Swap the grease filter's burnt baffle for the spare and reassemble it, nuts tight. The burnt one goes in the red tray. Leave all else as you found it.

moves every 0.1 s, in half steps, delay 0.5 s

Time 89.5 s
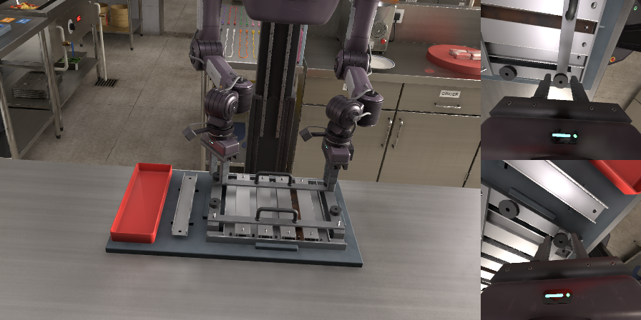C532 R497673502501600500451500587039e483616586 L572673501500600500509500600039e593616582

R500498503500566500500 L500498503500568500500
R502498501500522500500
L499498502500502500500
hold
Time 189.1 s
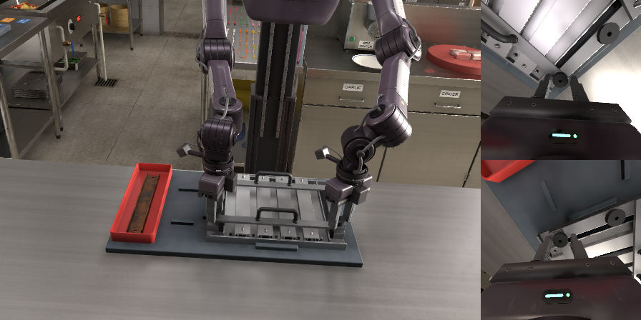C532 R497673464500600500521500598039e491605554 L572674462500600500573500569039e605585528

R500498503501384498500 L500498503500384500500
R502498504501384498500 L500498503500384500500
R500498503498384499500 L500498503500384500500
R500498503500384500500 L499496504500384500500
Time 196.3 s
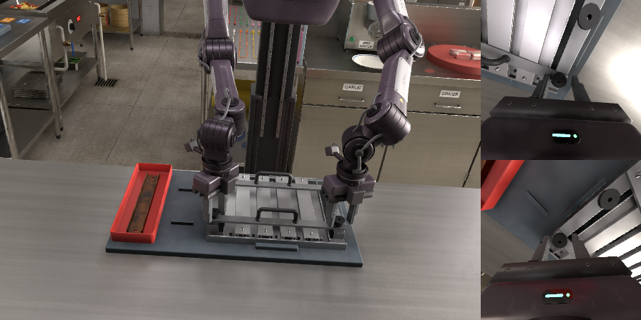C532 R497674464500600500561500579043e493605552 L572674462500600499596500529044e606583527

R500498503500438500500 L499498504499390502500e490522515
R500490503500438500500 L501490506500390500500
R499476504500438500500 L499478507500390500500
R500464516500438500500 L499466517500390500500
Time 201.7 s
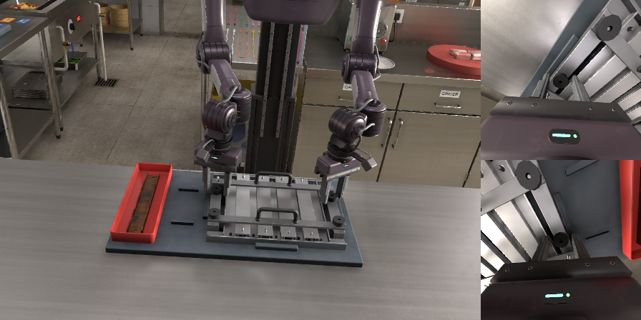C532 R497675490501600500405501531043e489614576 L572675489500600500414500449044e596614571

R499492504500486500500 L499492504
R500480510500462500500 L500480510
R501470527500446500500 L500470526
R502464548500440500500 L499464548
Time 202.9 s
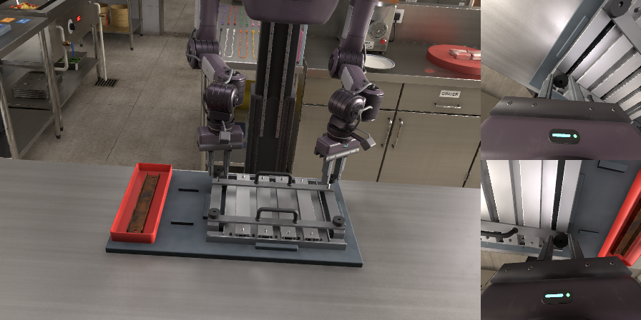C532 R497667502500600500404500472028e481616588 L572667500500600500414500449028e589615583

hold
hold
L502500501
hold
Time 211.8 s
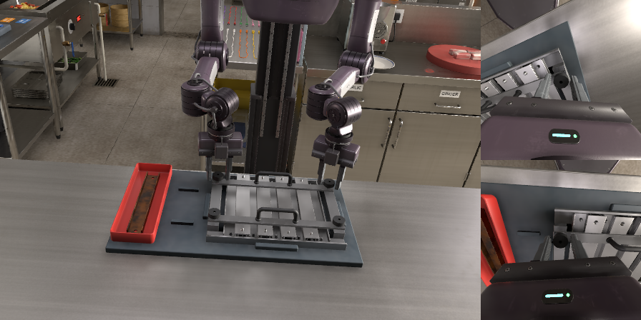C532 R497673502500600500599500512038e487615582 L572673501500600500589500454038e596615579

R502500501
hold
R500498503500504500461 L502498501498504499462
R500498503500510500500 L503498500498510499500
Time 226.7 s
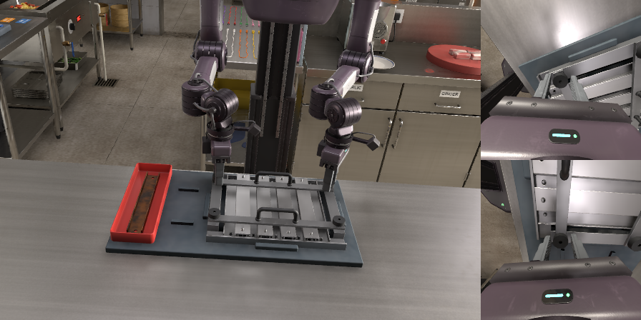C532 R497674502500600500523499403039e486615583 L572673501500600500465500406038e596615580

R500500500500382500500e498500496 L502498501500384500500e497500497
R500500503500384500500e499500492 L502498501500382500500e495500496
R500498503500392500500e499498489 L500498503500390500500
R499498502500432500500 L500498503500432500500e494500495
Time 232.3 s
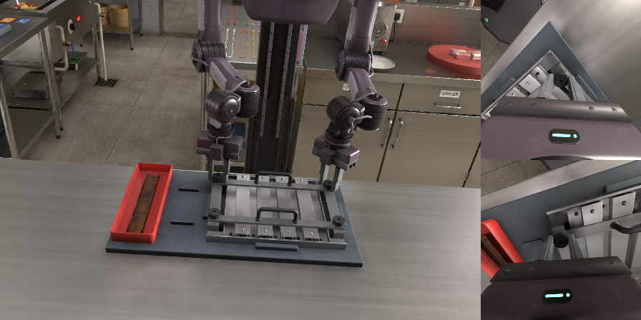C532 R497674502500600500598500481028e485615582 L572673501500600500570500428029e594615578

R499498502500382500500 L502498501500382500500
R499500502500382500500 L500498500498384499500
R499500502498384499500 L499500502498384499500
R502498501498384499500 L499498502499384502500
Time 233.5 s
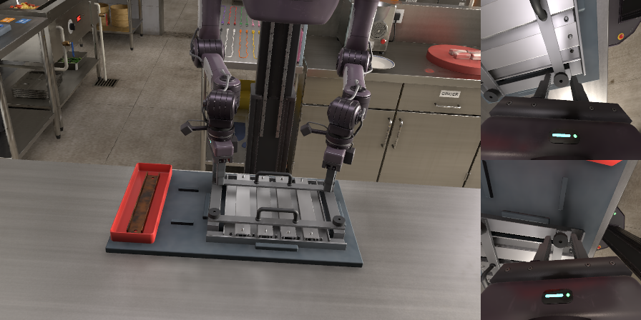C532 R497674503500600500466500594038e483616591 L572674501500600500525500597039e596616588

R500500503500384500500 L500498500500382500500
R502498501500384500500 L502498501500384500500
R500498500500392500500 L500500503500392500500
R499498502500434500500 L500500503500434500500
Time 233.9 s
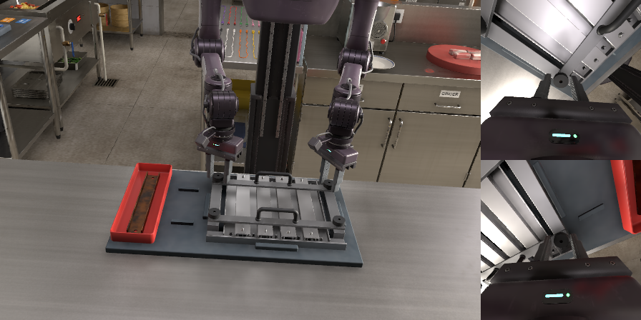C532 R497673503500600500405500532038e484616592 L572674501500600500440500580039e597616589

R500498503500478500500 L502498501500478500500
hold
hold
R500500503500508500461 L499500502500508500461
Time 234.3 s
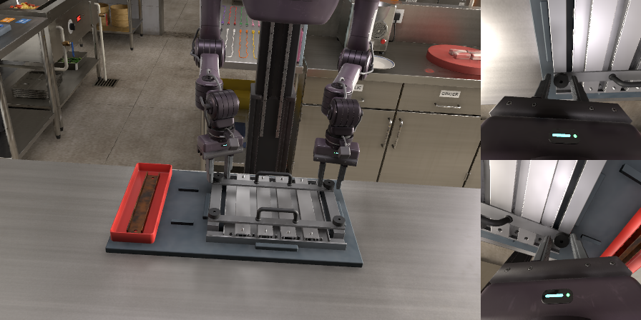C532 R497674503500600500415500447038e485616591 L572673501500600499400500504039e597616587

R499500502500520500500 L499500502500518500500
R499498502500556500500 L500498503500544500500
R499498502500594500500 L500498503500568500500
R500498503500610500500 L500498503500578500500
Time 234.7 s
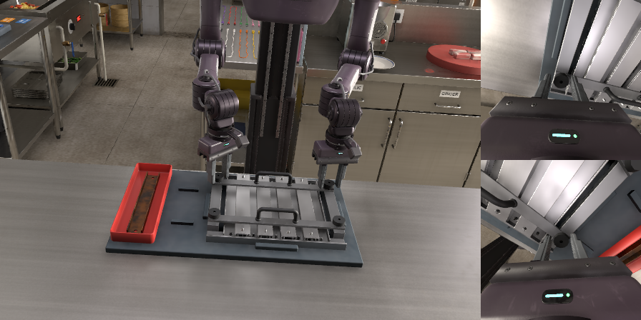C532 R497673503500600500427500431038e485616590 L572674501500600500401500484039e597616586

R502498501500612500500 L500498503500582500500
R502498501500612500500 L500498503500582500500
R500498500498612499500 L500498503500580500500
R500498500500612500500 L500498503500580500500
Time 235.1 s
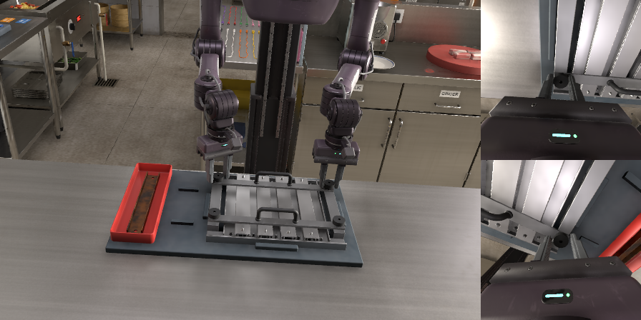C532 R497674503500600500414500448038e485616591 L572674501500600500400500502029e597616587

R499498502500612500500 L500498503498582499500
R499498502500612500500 L502498501498582499500
R499498502500612500500 L502498501498580499500
R499498502499598502500 L502498501498570499500
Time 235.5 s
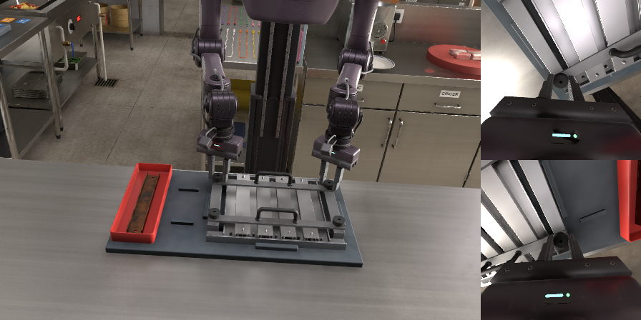C532 R497674503500600500409500541028e484616592 L572674501500600500424500565028e597616588

R499498502499584502500 L502498501500560500500
R500498503500578500500e502500494 L502498501500556500500
R500498503500572500500 L502498501498552499500
R500498503500546500500 L502498501498532499500
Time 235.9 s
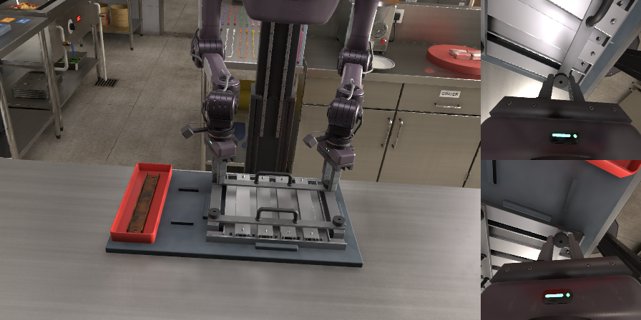C532 R497674503500600500470500595028e484616591 L572674501500600500476500597028e597616589

L502498501500512500500
hold
hold
L502498501500550500500
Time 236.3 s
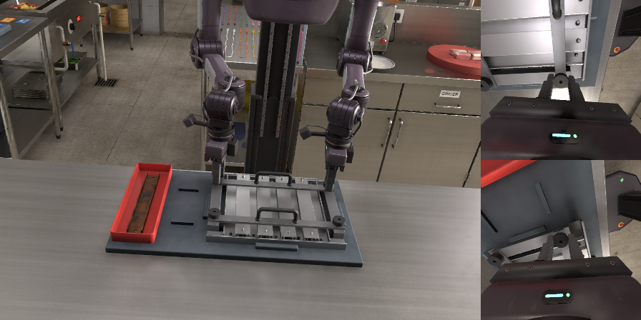C532 R497674502500600500526500597028e483616590 L572674501500600500516500599028e596616588

L502498501498592499500
L502498501498568499500
L502498501500526500500
hold
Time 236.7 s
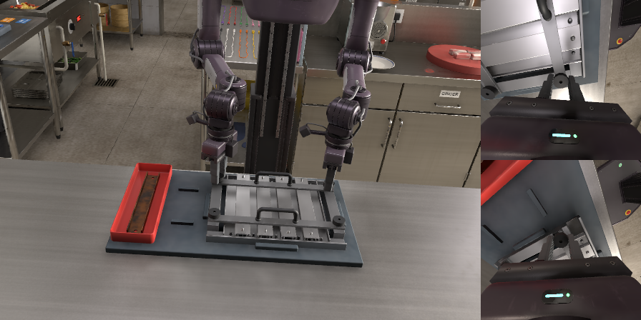C532 R497674502500600500544500590028e483616589 L572674501500600500529500596028e596616588

hold
L500498503500552500500
L500498503500592500500
L500500503500568500500
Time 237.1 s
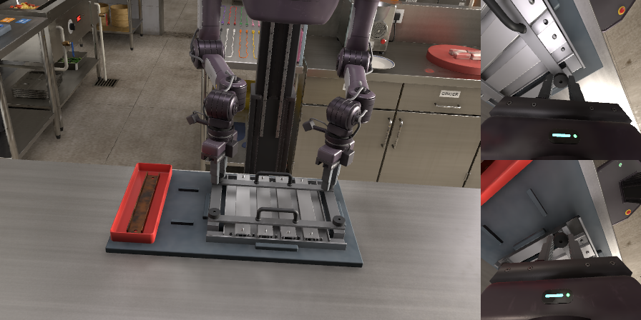C532 R497674502500600500544500590028e483616589 L572674501500600500565500576029e596616586

L500500503
L500500503500506500500
hold
R500498503500500500516 L500500503500502500516
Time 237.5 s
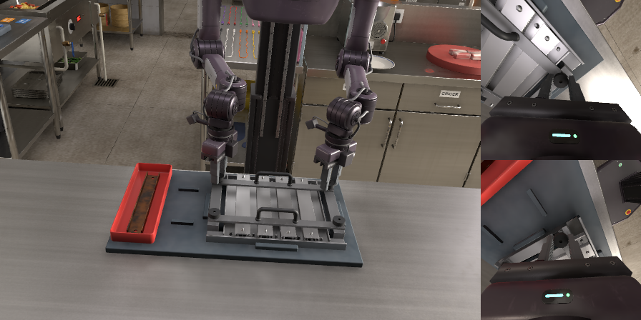C532 R497674502500600500545500590028e483616589 L572674501500600500583500556030e595616586

hold
hold
hold
hold
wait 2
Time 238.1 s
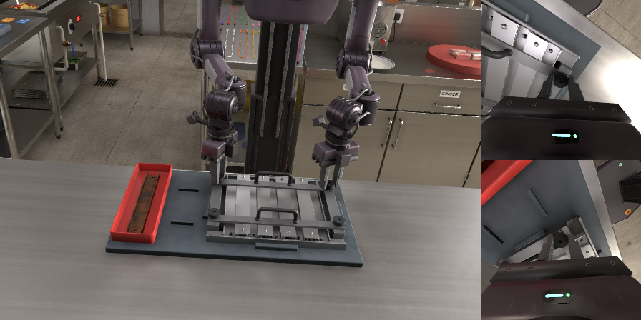C532 R497674502500600500545500589028e483616589 L572674501500600500592500539028e595616584

hold
Le504500511
hold
Le505500512
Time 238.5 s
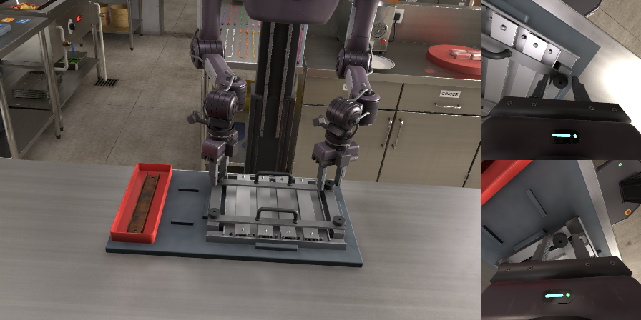C532 R497674503500600500545500589044e483616589 L572674501500600500592500538044e595616584

hold
hold
R499496502 L500494500e503502505
R496480502 L502478501
R491460505 L508458506
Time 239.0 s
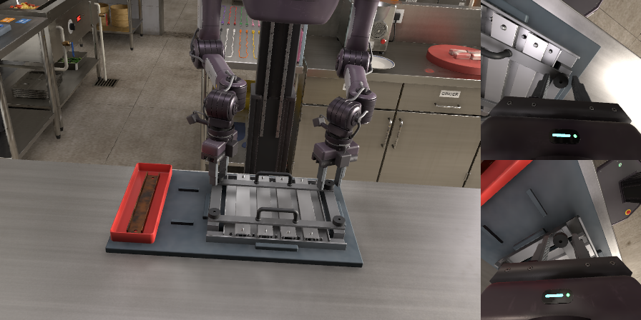C532 R497673503500600500545500589044e483616589 L572674501500600500592500538044e595616586

R474434510 L524432509
R454414514 L541412513
R443406515 L556406518
R443412518 L560414519
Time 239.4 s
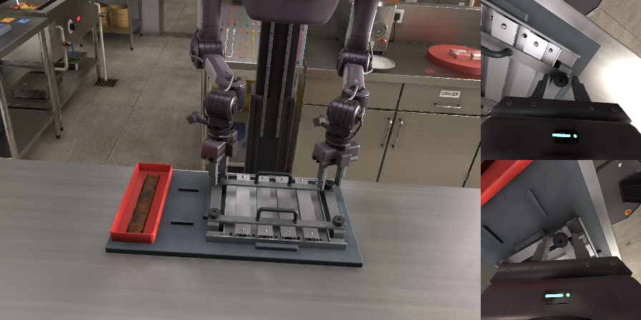C532 R497673503500600500545500589044e483616589 L572673501500600500592500538044e596616588

R454432514 L548434514
R471456510 L534456510
R486478504 L519478505
hold
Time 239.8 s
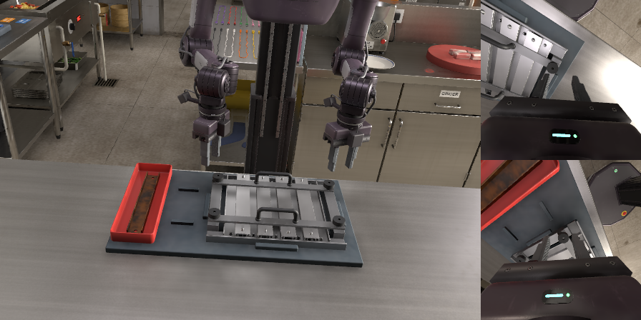C532 R490657505500600500545500589044e475615590 L579657503500600500592500538044e593616591

hold
hold
hold
hold
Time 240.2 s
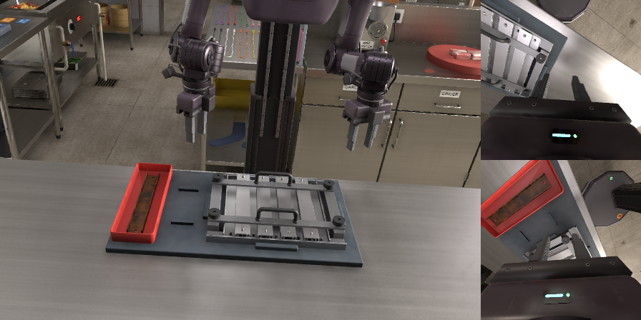C532 R481644507500600500545500589044e467614590 L588644505500600500592500538044e588615592

hold
hold
hold
hold
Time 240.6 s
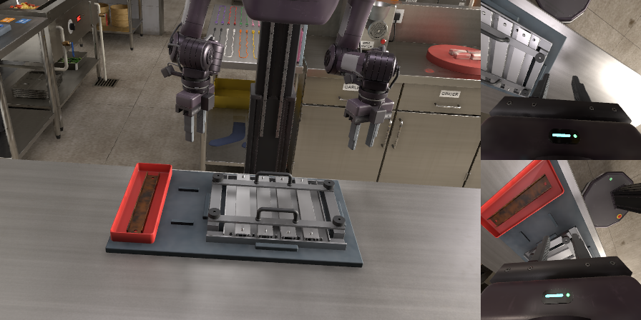C532 R481644507500600500545500589044e467614590 L588644505500600500592500538044e588615591

hold
hold
hold
hold
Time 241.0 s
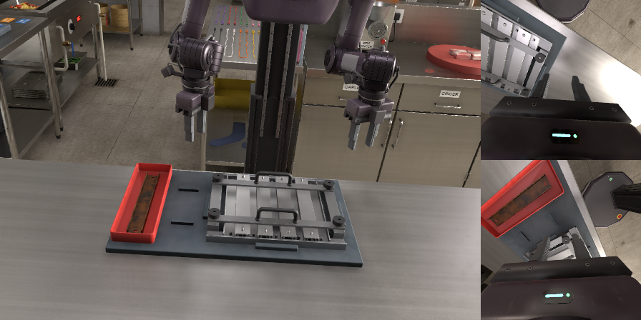C532 R481644507500600500545500589044e467614590 L588644505500600500592500538044e588615591

done
